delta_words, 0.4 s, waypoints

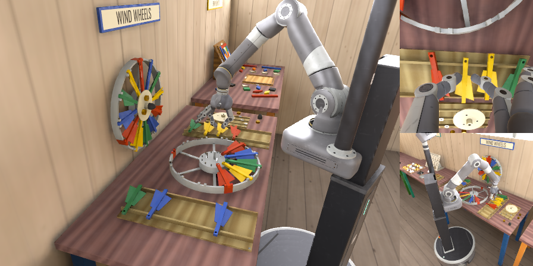R 120 641 1360, -3 100 1, -96 -3 28, 19, tips 0 -22 175, 30 121 160, 0 20 178, -30 124 157. Base. Camera 1520, 1 46 89, 100 -2 0

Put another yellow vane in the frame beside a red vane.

R right 1 down 35 tipaway 1 tipleft 2 open 1t500500500i500504496m500499500r500500500 B500500500
